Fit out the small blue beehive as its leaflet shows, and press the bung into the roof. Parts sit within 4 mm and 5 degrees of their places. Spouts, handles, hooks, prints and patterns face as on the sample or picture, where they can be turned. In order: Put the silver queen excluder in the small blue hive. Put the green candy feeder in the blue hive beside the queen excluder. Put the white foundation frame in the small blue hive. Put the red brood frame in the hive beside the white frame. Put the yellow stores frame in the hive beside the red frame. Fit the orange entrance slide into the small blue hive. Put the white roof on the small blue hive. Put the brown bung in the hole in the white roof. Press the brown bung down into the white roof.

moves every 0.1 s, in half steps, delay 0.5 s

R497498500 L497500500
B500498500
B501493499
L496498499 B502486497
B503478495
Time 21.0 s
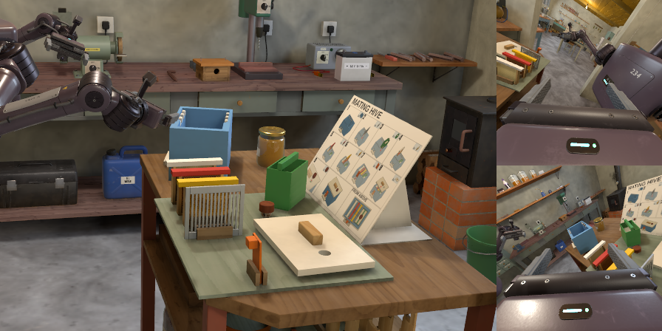C518 R448605680524515596590534473110e355609623 L365597799526511404412462472110e271615854

B504471494
B505465493
B506459491
B506454490
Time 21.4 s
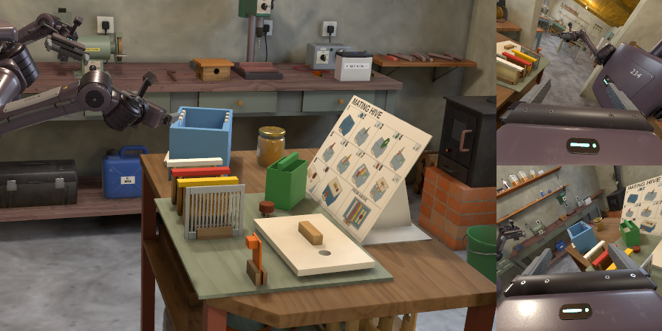C518 R449604678524515596590534472110e356609621 L366597797526510404412462472110e274615852

B507450489
B507446489
B508443488
B508441488
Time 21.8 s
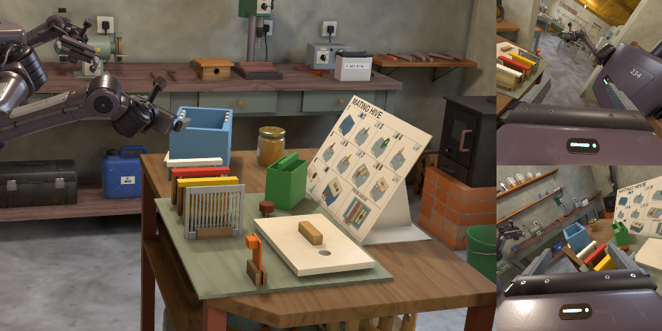C518 R459605663526515595589534470110e365609609 L379597785524510403411462474110e287615842

B508439487
B508438487
B508439487
B508440487
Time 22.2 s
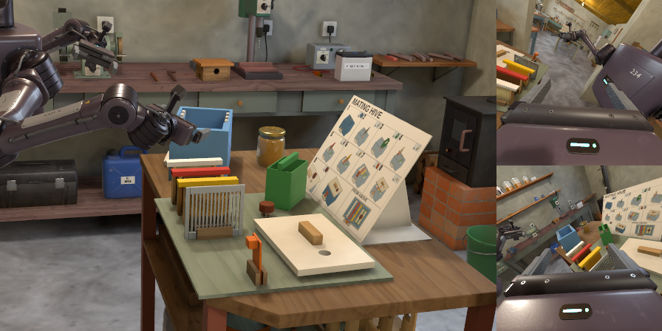C518 R474605641529515594588534467110e377609590 L397597765520510403411462477110e308615825

B508442488
B508445489
B507448489
B506452490
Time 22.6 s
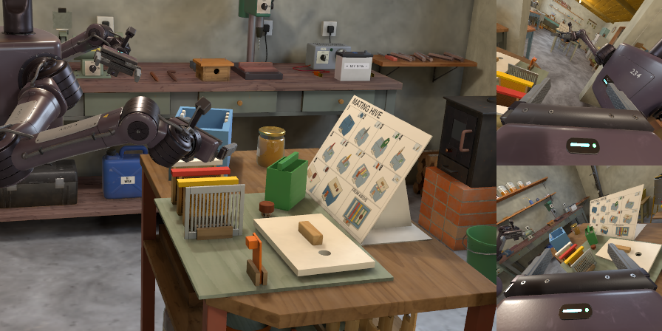C518 R489605614533515593587534464110e390609568 L418597741516511402410462481110e330615805

B506457491
B505462492
B504468493
B504475495
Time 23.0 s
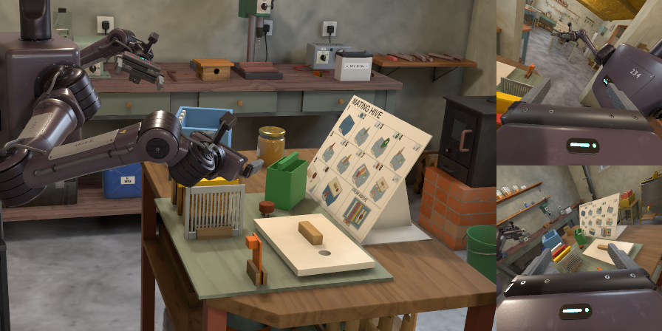C518 R503605590536515592585534461110e402609547 L436597719513511401409462484110e350615787

B503482496
B502489497
hold
hold
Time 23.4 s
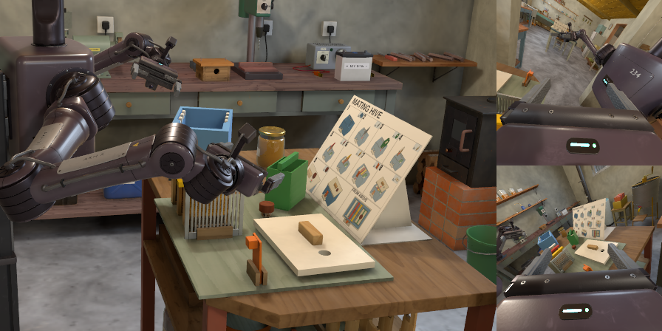C518 R511605572539515591584534459110e409609532 L447597703510511401409462486110e364615773

hold
hold
hold
hold
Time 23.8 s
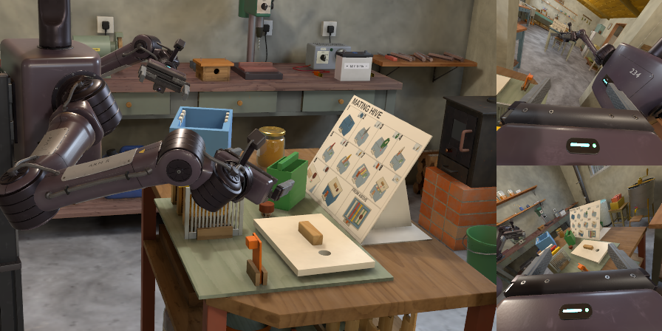C518 R514605567539515591584534458110e411609528 L451597698510511401409462487110e368614769

hold
hold
hold
L496488501500500500460
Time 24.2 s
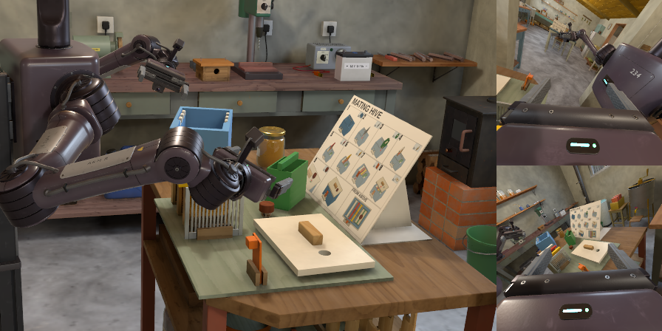C518 R513605568540515591584534458110e411609528 L451597699510510401409462487110e368615769

L496474501500500500460
L497452500500500500460
L497434500500500500460
L497418500500498500460
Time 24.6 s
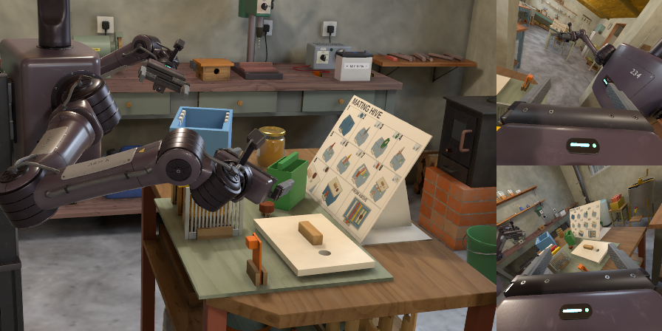C518 R513605567539515591584534458110e412609528 L451597699510511401409462487110e368615769

L499412499500496500460
L501426496504494501467
L504450493507488504500
L509480492508480506500
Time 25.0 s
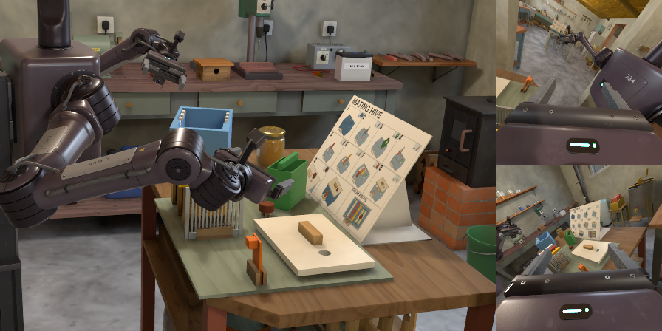C518 R513605567540515591584534458110e412609528 L451587699510511401409462487077e372614769

L512504489511474506500
L514520486514472506500
L516530485515470507500
L516534485515470510500
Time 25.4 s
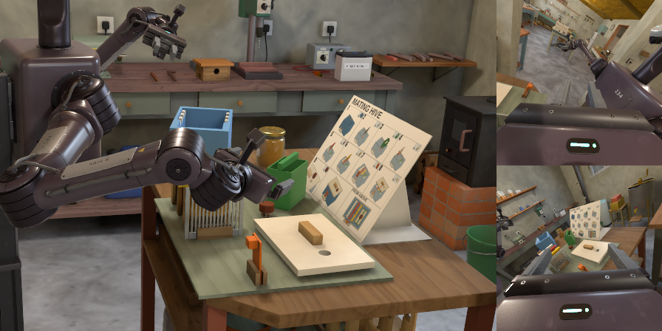C518 R514605567540515591584534458110e412609528 L452572698515514402410460481030e379610770

L514534486515470510500
L516534488517470509500e504494501
L516534488517470509500
L514532486515470507500
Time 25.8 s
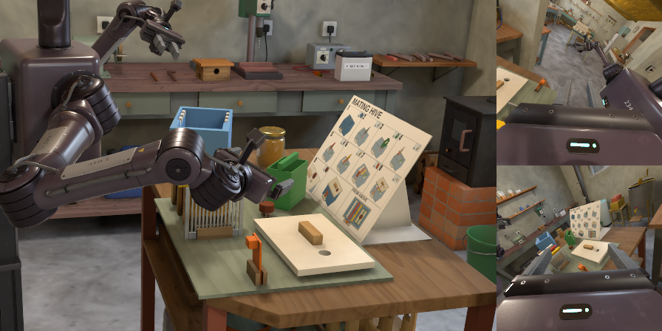C518 R513605567540515591584534458110e412609528 L456575695534525409419459459030e377610771

L513532487515470507500
L513532487517470509500
L513532487517470509500e540462503
L513532487515470510500e540450503
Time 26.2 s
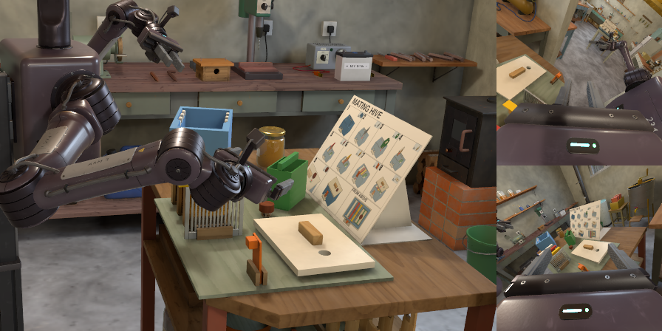C518 R513605567540515591584534458110e412609528 L460583691550539423434460436030e377608771

L512532489515470510500e545444501
L510530490515470507500e557436492
L510532490517470509500e568434487
L510530490517470509500e574424476
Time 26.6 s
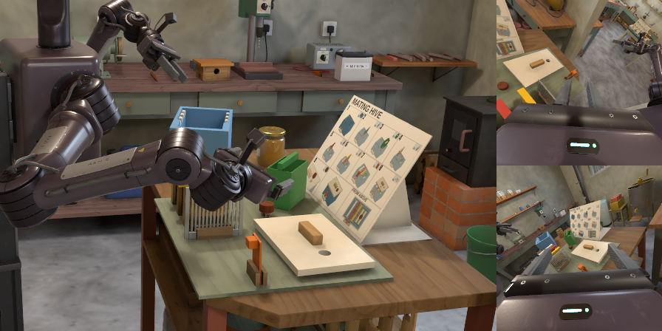C518 R513605567540515591584534458110e412609528 L464591688563551442453465419030e383602772

L510530487517470509500e563396467
L509530489517470509500e546374458
L507532490515468510500e541368444
L509536492514468509500e542380429
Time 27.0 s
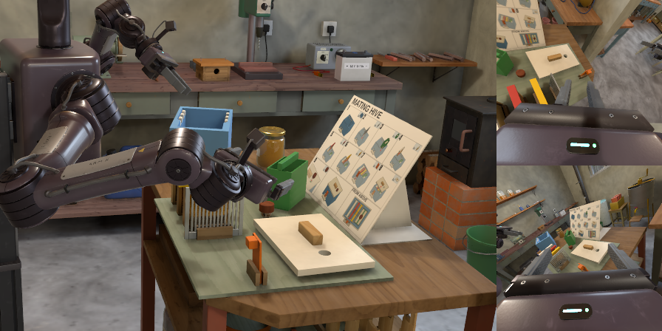C518 R514605567540515591584534458110e412609528 L467597686570560461473472408030e391592771

L510546493515470507500e545398417
L513560496515474507500e550420410
L514574497513476507500e550442407
L514582500508482506500e542460414
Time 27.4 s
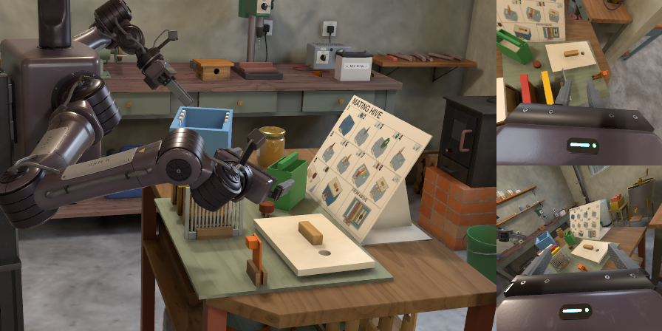C518 R514605567540515591584534458110e412609528 L470605683571569489500484401030e407563761

L513582502507488504500e537474426
L511576503504492501500e531482434
L510574504501496501500e528490440
L510570504500498500500e532508458
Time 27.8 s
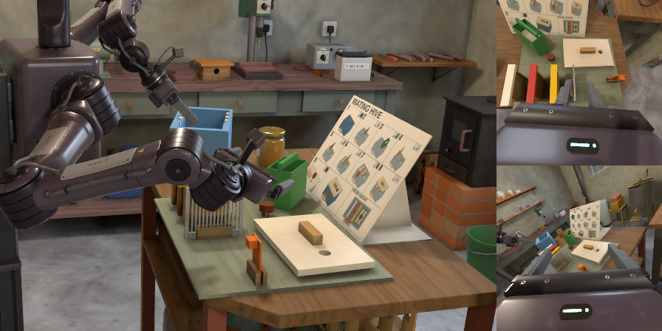C518 R514605567540515591584534458110e412609528 L474618681567573511521496402030e417545742

L507566504e536526474
L506552503
L503536503
L501524501
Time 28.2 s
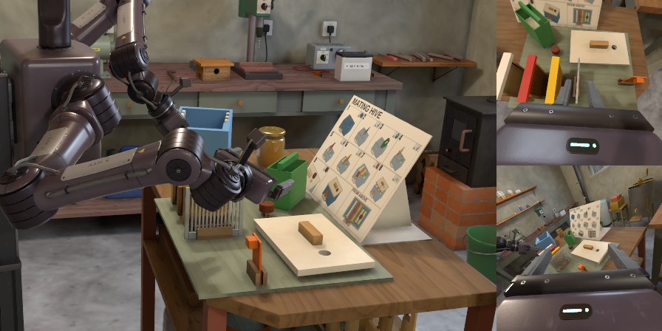C518 R514605567540515591584534458110e411609528 L478636682564574519528500404030e424541727

L499516501
L499510501
L499506501
L499504501
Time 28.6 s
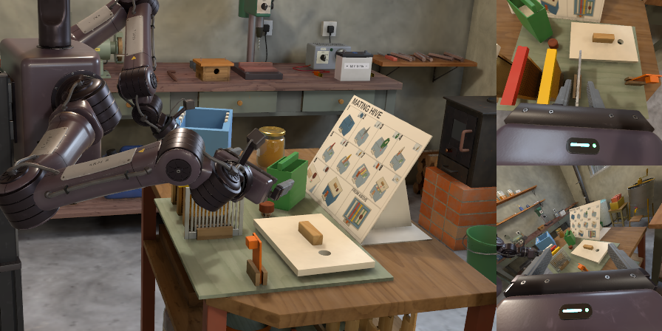C518 R514605567540515591584534458110e411609528 L480648682564574519528500404030e430546723

L499502501
hold
hold
hold
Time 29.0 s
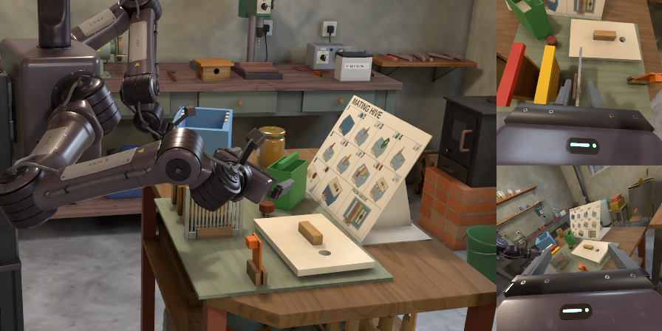C518 R513605567540515591584534458110e411609528 L480651682565574519528500404030e432548723

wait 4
L494498503
hold
L496498501
hold
hold
L503504500
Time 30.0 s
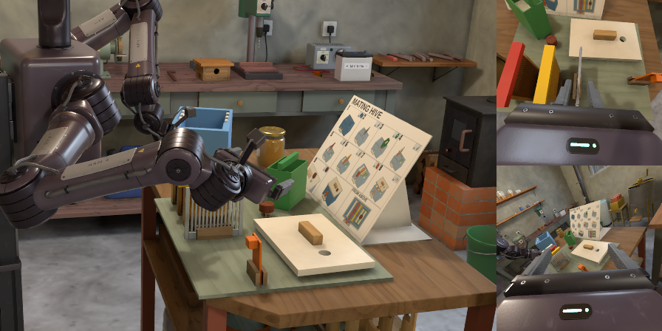C518 R514605567540515591584534458110e411609528 L480651683564574519528500404030e432548723

L510512504
L518524507
L527532508500500500487
L528532509
L524530507
L517522506
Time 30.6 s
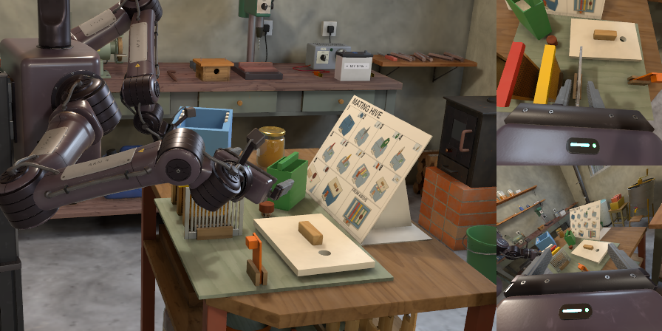C518 R513605567540515591584534458110e411609528 L481652683565574519528500404030e433549723

L510516504
L504506504
hold
hold
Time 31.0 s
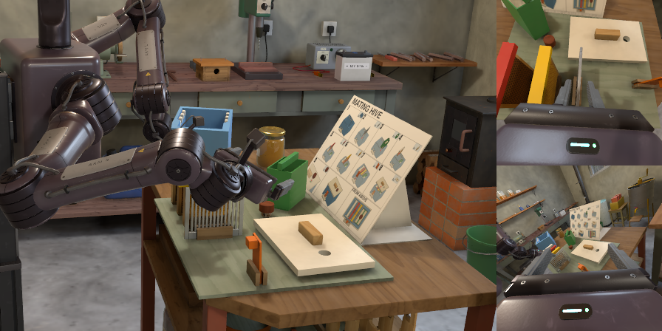C518 R514605567540515591584534458110e411609528 L487659685564574519528500404018e436554723

L497498500500500500483
hold
hold
hold
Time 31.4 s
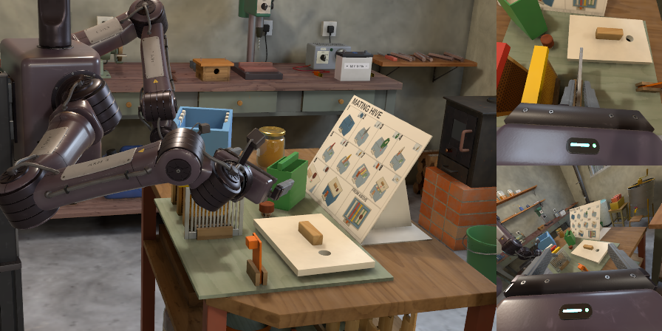C518 R514605567540515591584534458110e411609528 L490662685564574519528500404017e436556724

hold
hold
hold
L496488501
L496472501
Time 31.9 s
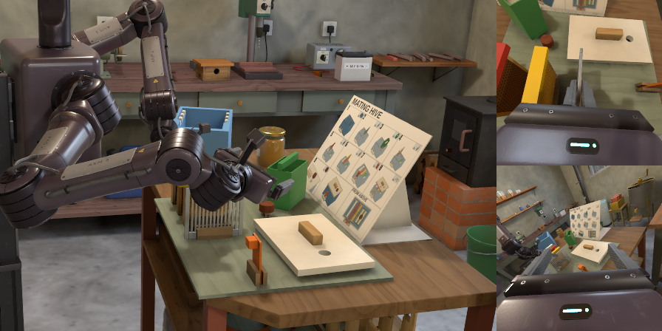C518 R514605567540515591584534458110e411609528 L490662685564574519528500404006e436556724

L497446500e479466504
L497424500e467452507
L496408501e460450513
L497402503e454452519
L497400508e447454523
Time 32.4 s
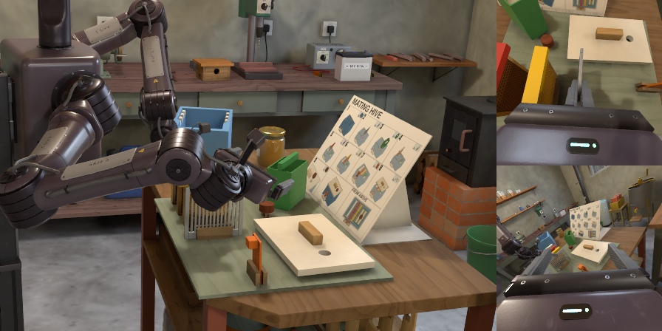C518 R514605567539515591584534458110e411609528 L490660685564574519528500404006e435554724

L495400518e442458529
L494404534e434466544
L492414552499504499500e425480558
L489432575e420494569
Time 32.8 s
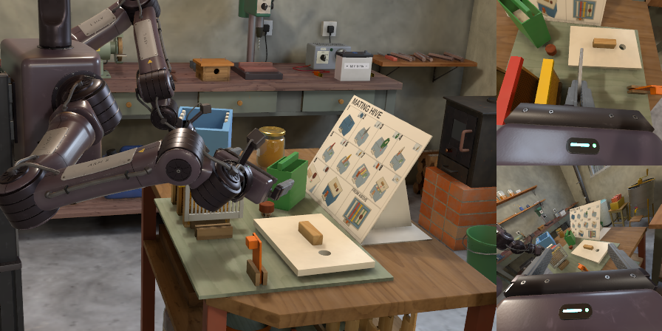C518 R513605567539515591584534458110e411609528 L489643685564574519528500404006e426543728

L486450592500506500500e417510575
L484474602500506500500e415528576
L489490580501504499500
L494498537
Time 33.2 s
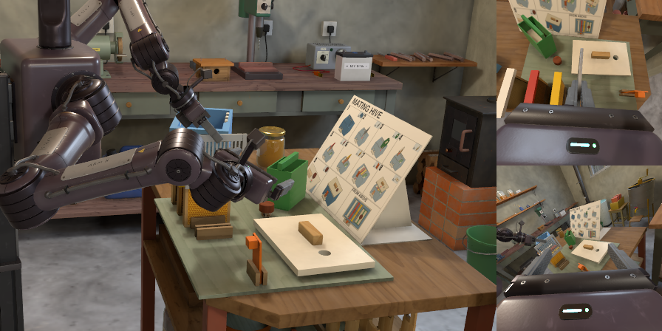C518 R514605567539515591584534458110e411609528 L489625689564575519528500404006e415537734

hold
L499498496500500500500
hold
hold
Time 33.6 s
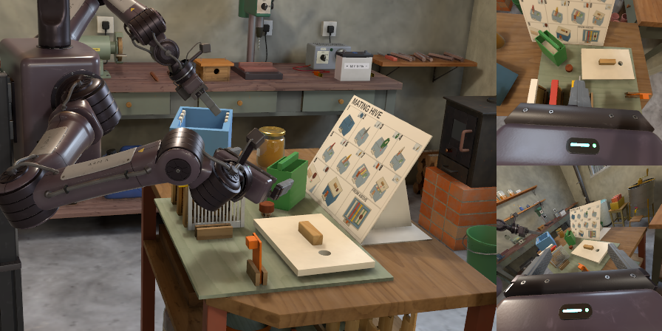C518 R513605568539515591584534458110e412609528 L486613710565574515523499403000e393541754

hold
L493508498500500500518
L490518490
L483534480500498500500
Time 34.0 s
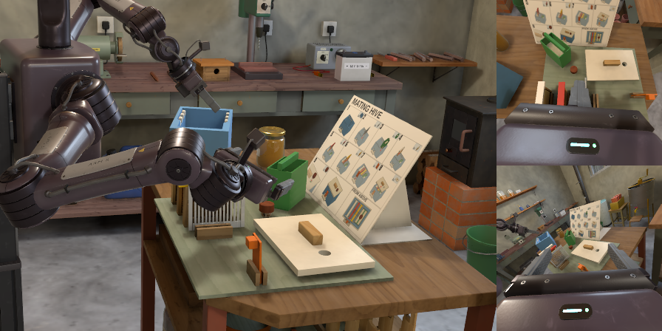C518 R514605567539514591584534458110e412609528 L487613712565574515523500403000e392541754

L476552473500496500500
L468568467500494500500
L465580464500494500500e566504467
L474584467500496500500e574510462
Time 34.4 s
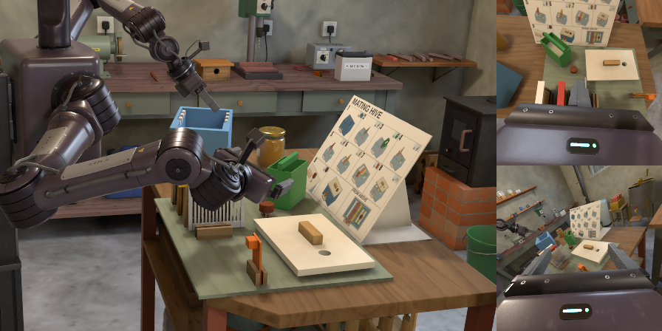C518 R513605568540515591584534458110e412609528 L486615712565574515523500403000e393541754

L485582476500496500500e576522463
L497574486e564530474
L507562496e548532484
L510544502
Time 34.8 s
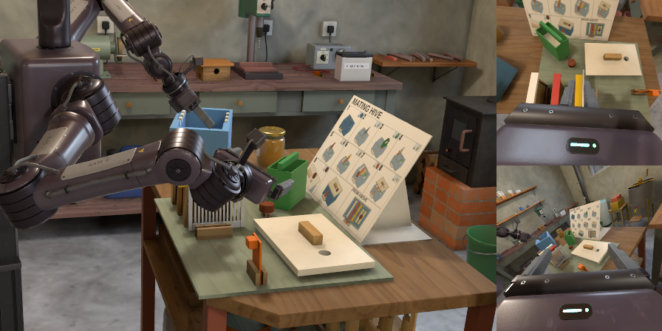C518 R514605567540515591584534458110e412609528 L481627705565574517526500403018e404542749

L507530504
L504520504
L503512503
L501508501
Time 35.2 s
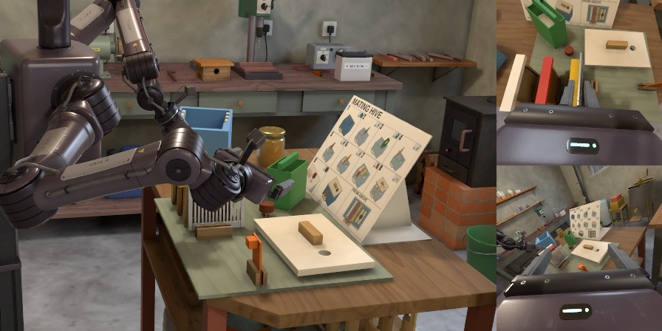C518 R514605567540515591584534458110e411609528 L479645700564574519528500404018e418548743

L500504500
L500502500
hold
L497500503
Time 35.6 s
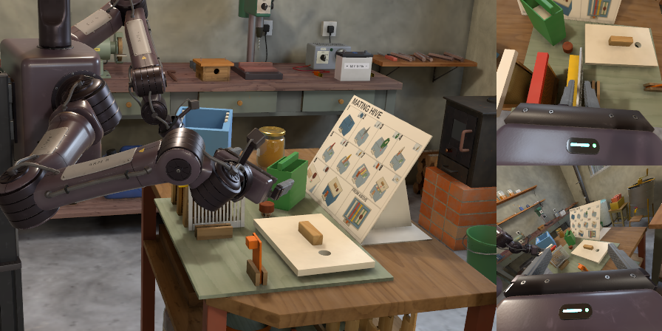C518 R513605567540515591584534458110e411609528 L481651701564574519528500404018e421551743

hold
hold
hold
L503506503
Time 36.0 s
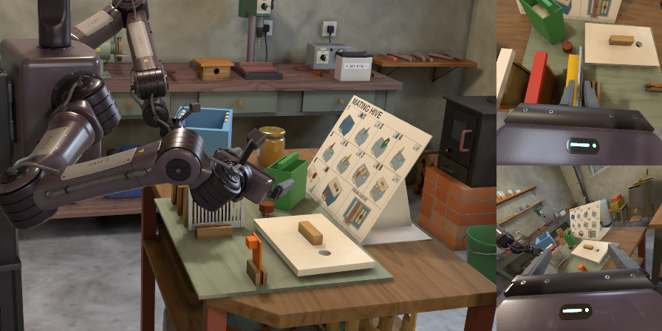C518 R514605567540515591584534458110e411609528 L482653701564574519528500404018e422552743

L510514504
L517522506
L520524506499500499500
L516518502
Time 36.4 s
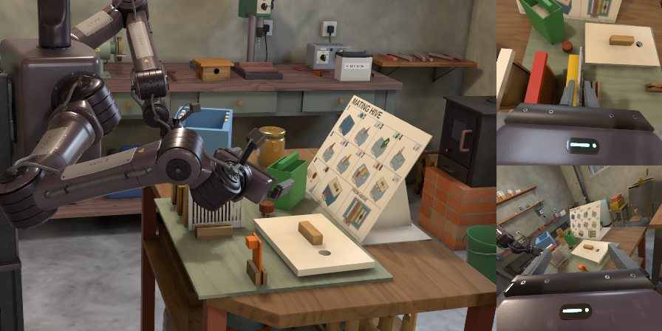C518 R513605567540515591584534458110e411609528 L482653701564574519528500404018e422552743

L509510492
L506502483
L503500480
L507504487
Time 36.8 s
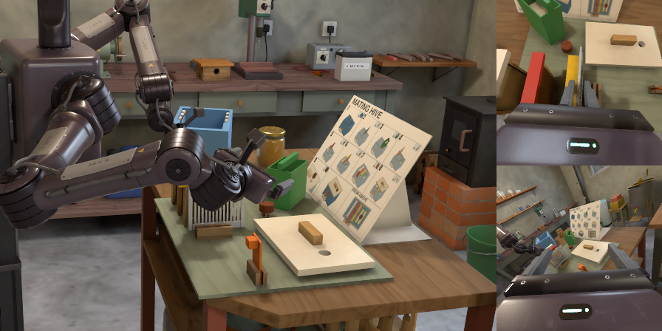C518 R514605567540515591584534458110e411609528 L486657702564574519528500404018e424555744

L511510495
L511514503
L510514504e509506492
L504508504
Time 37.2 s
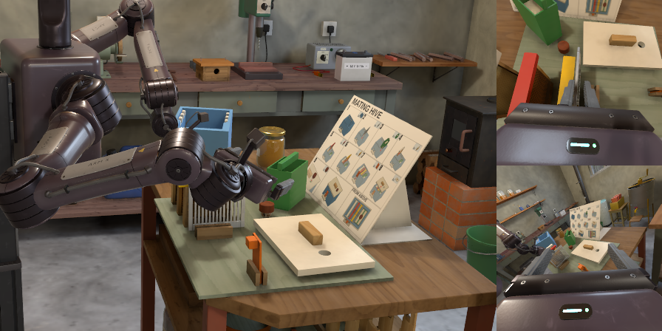C518 R513605567540515591584534458110e411609528 L488659699564574519528500404018e427557741

hold
hold
L497498500500500500482
hold
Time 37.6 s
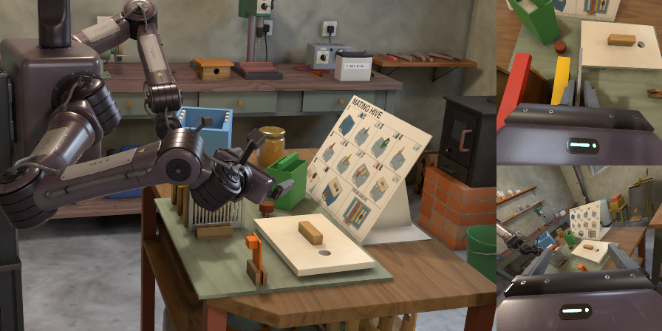C518 R514605567540515591584534458110e411609528 L491662699564574519528500404018e429559740

hold
hold
hold
hold
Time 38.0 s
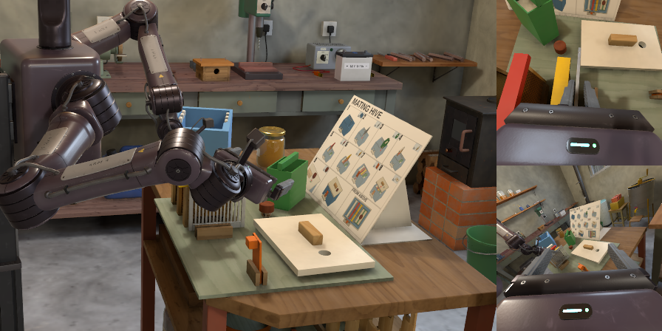C518 R513605567540515591584534458110e411609528 L491662699564574519528500404018e429559739

hold
hold
hold
hold
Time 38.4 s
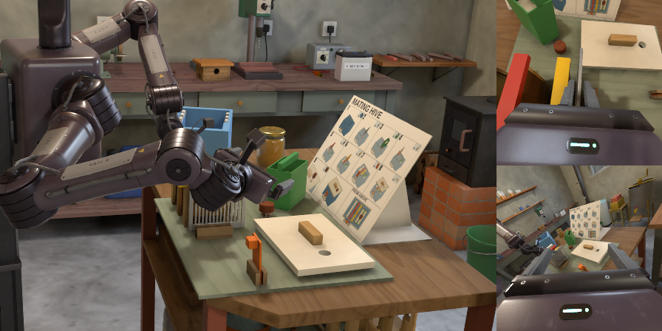C518 R514605567540515591584534458110e411609528 L492662699564574519528500404018e429559739

hold
hold
hold
L497488500
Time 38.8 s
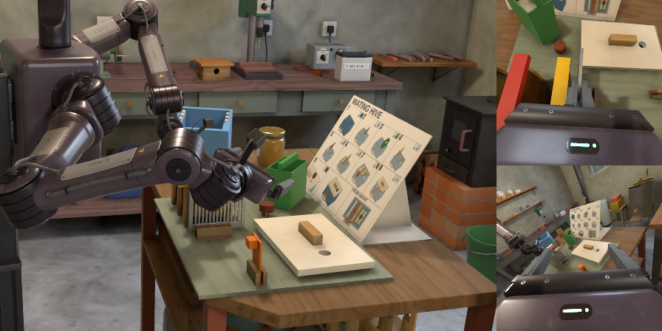C518 R514605567540515591584534458110e411609528 L491662699564574519528500404006e429559739

L497472500
L497446503
L496424501
L496408501
L497402503e458448502
L497400508
L494400517
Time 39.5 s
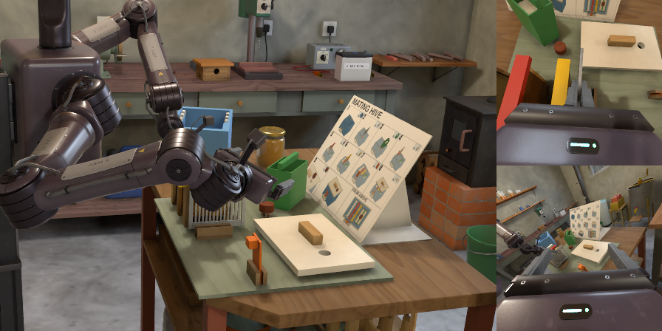C518 R514605567539515591584534458110e411609528 L491658699564575518528500404006e426556740

L491406534501502499500
L489414552501504499500
L487430573499504499500e413500551
L484448590499506499500e409516555
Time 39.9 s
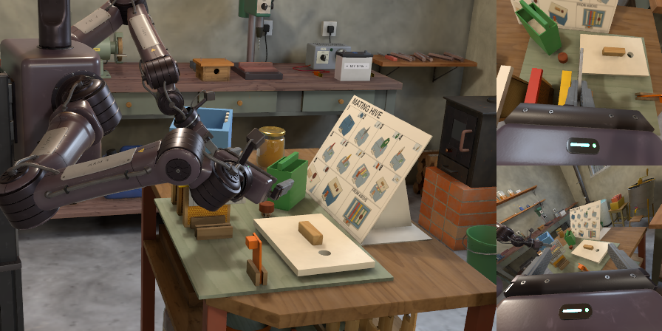C518 R513605567539515591584534458110e411609528 L491638699564575518528500404006e416545743

L483470600501508499500e411534558
L481484604501508499500e416546554
L481494607500506500500e419552545
L481498607500506500500e423556538
